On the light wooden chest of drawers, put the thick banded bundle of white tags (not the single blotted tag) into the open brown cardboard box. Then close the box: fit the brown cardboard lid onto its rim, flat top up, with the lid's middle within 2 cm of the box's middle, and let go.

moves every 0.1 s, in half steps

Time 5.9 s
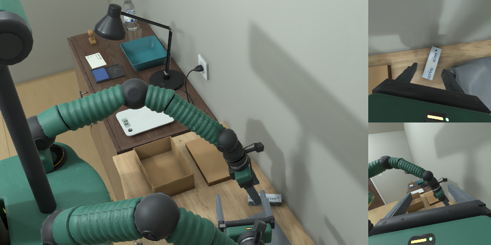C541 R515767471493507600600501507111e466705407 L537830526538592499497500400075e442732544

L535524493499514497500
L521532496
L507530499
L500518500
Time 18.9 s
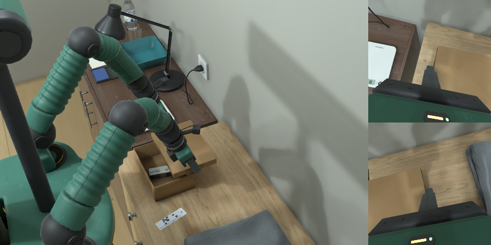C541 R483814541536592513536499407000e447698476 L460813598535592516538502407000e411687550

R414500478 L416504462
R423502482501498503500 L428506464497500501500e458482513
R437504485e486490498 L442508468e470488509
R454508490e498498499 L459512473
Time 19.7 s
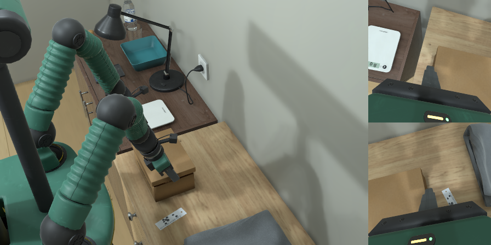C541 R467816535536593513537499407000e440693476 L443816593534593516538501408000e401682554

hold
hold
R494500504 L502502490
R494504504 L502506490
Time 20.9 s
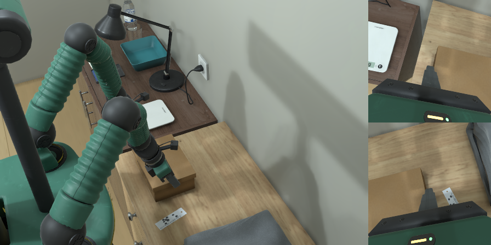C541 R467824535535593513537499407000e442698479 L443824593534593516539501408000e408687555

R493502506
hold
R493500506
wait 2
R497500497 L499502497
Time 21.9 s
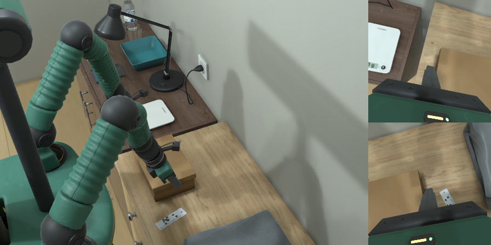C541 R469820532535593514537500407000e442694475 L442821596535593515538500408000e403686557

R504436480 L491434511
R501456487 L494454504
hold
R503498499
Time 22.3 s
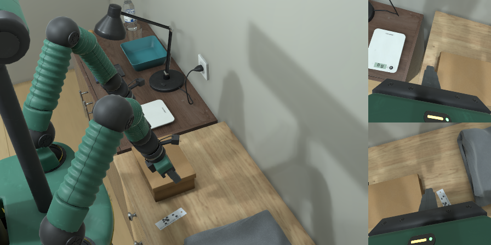C541 R469812529535592514537500407000e441688469 L441811598535593515538501408000e398681554

hold
hold
hold
hold
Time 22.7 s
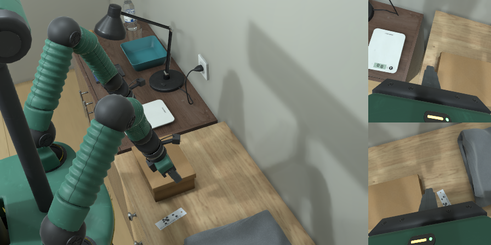C541 R469812530535593514537500407000e441689470 L441812598535593515538500407000e398681554

R497496497 L498496495
hold
R497498497
hold
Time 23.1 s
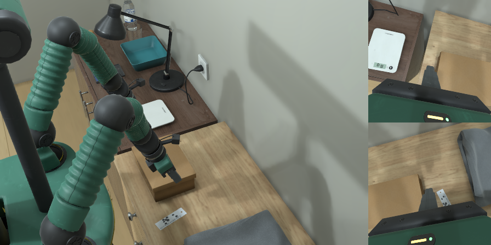C541 R469812530535593514537500407000e441689470 L441812598535593515538500407000e398681554

hold
hold
R507474483500500500540 L493474512500500500540
R513450469500500500540 L487450527500500500540
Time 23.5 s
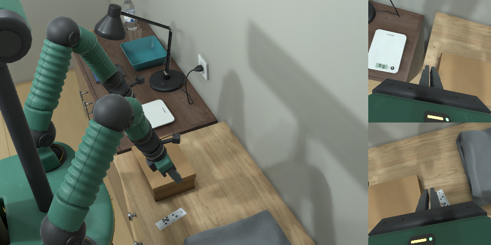C541 R470809528535593514537500407015e440687468 L440809600535593514538500407013e397680553

R515430457500500500540 L481430536500500500540
R517424453498500499540 L480424539502498501540
R517428453498502499540 L481426542502498501540
R516440461498502499540 L485436537502498501540
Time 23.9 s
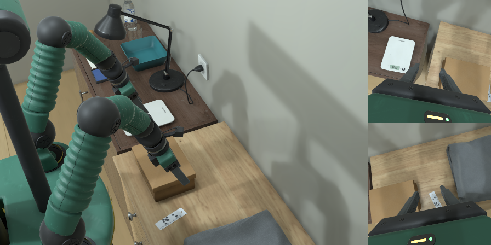C541 R474794519536592514537499407073e435679455 L436794609535593516539501408071e393676546

R510464476500500500540 L491462522500500500540
R504484491500500500530 L495486507500500500532
hold
L501498498
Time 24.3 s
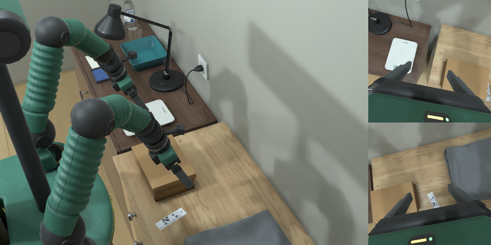C541 R475791517536592513537499407110e433676452 L436791611534593516539501408110e392675545

hold
L499496497
hold
L501496498
R501498498
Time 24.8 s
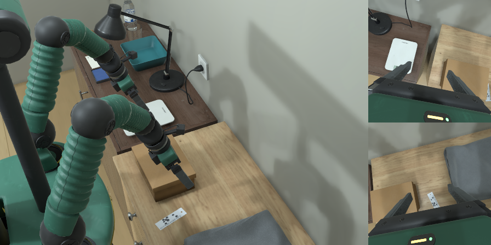C541 R475791517536592513537499407110e433676452 L436791611534593516539501408110e392675545

hold
hold
hold
hold
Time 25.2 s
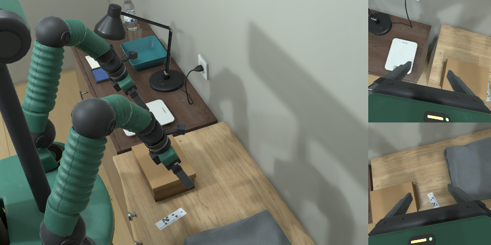C541 R475791517536592513537499407110e433677452 L436791611534593516539501408110e392675545

hold
hold
hold
hold
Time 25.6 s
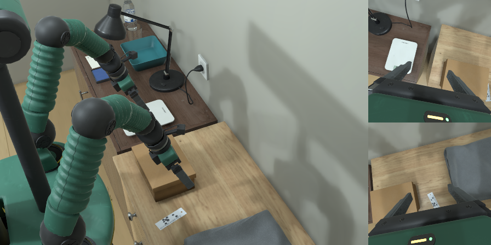C541 R475791517536592513537499407110e433677452 L436791611534593516539501408110e392675545

done
